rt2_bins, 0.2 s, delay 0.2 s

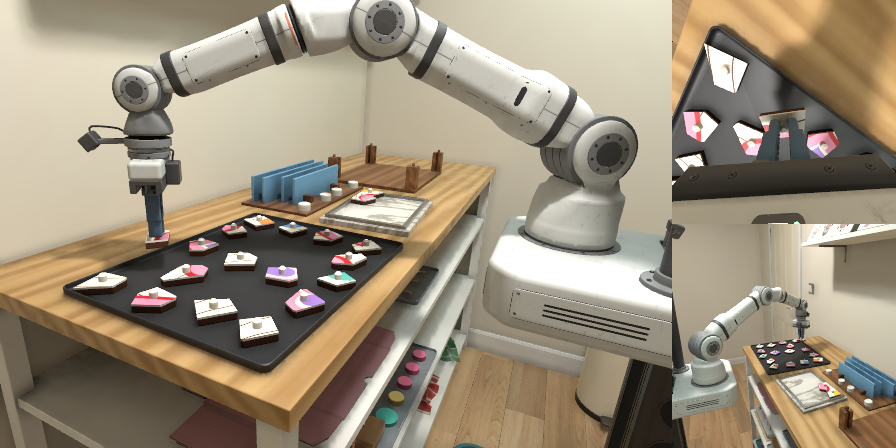R 683 362 954, 0 0 -100, 64 -77 0, 11. Base. Camera 107 847 1200, 42 -85 -31, -89 -45 4

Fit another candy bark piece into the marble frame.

0 118 93 128 129 128 116 255 128 128 128
